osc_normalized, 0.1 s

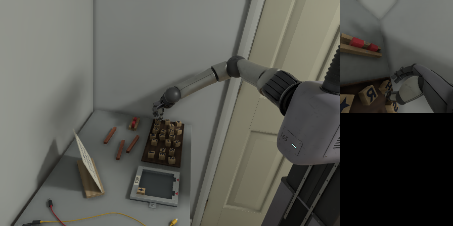R 339 -591 841, -11 -8 -99, 25 -97 5, 30, tips 13 18 104, 20 60 105, 6 60 106, -8 34 55. Base. Camera 681 500 1495, -30 -82 -48, -95 27 14

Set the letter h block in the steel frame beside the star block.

[0.001, 0.000, -0.020, 0.000, 0.000, 0.000, 0.26, 0.000, 0.000, 0.000, 0.000, 0.000, 0.000, 0.000, 0.000, 0.000, 0.000, 0.000, 0.000, 0.000, 0.000, 0.000]
